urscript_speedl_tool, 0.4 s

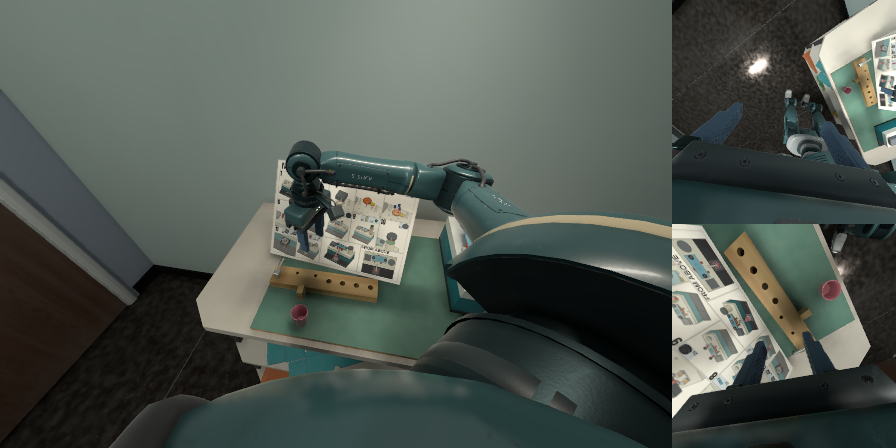R -59 402 392, 0 100 0, -53 0 -85, 51. L -436 -1 54, 0 100 0, 82 0 57, 110. Base. Head -35 42. Camera 619, 0 67 74, 100 0 0

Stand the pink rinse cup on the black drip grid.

speedl(in_tool([0.046, 0.170, 0.149, 0.00, 0.01, -0.03]), a=5) # right
rq_move(138) # right
speedl(in_tool([0.000, 0.000, 0.000, 0.00, 0.00, 0.00]), a=5) # left
rq_move(0) # left
set_base([0.000, 0.000, 0.000])
set_head([0.00, 0.00])
